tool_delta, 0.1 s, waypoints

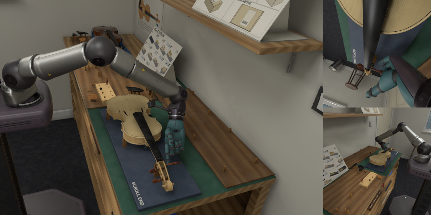R 81 665 783, -5 12 -99, 0 99 12, 67, tips 15 -8 124, 15 105 124, 6 44 74, -10 40 66, -21 39 59. Base. Camera 775, 4 52 86, 100 -8 0

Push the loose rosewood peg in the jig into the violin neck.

R501476497493505506504t500495499i501501500m500500500r500501499l500500500 B500499500
